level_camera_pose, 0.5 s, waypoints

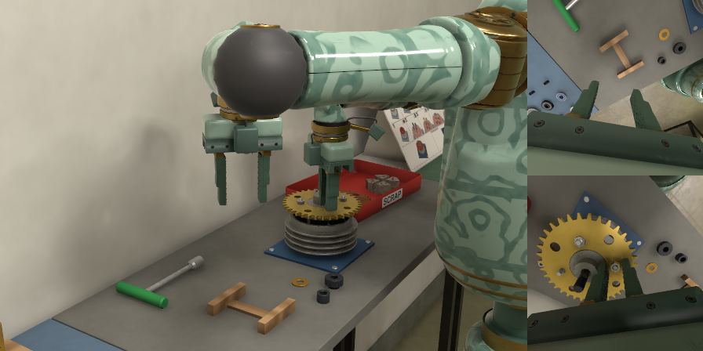R 121 446 1178, 0 100 0, 30 0 -95, 21. L -31 350 953, 0 100 -1, 98 0 19, 49. Base. Camera 1402, 0 32 95, 100 0 0
R530611545500600500530500405021 L492588488500600499598500519049 B500500500

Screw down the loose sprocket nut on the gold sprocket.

R530612544500600500594500467012
